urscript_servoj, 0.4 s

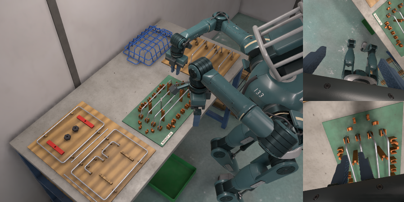R joints 82 64 -79 110 -94 95 -10, 433 -308 160, 3 -2 -100, -81 58 -4, 21. L joints 152 35 -120 96 -41 97 -129, 381 170 429, 0 0 -100, 0 -100 0, 110. Torso joints 380. Base. Camera 495 849 1290, 4 -64 -77, -100 -3 -3
servoj([1.4393, 1.1251, -1.3702, 1.9137, -1.6332, 1.6578, -0.1707]) # right
rq_move(206) # right
servoj([2.6551, 0.6037, -2.0953, 1.6757, -0.7223, 1.6918, -2.2557]) # left
rq_move(0) # left
set_torso([0.380])
set_base([0.000, 0.000, 0.0000])

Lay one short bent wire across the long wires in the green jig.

servoj([1.3963, 1.4469, -1.3408, 2.1027, -1.5851, 1.6236, -0.3048]) # right
set_base([0.000, 0.000, -0.0001])
